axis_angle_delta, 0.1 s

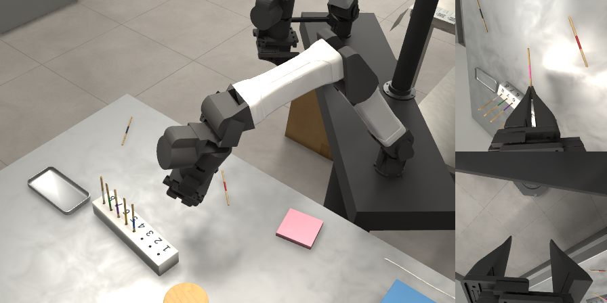R 270 27 106, 4 0 -100, -5 100 0, 75. L 532 411 88, 40 -21 -89, -87 23 -44, 3. Camera 499 1192 885, -5 -73 -68, -100 4 4

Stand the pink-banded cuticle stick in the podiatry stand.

right position: 0.0 0.0 0.0
left position: 1.1 2.4 3.0; rotation: 0.73 -0.45 -0.52 17.8; gripper: 0.0
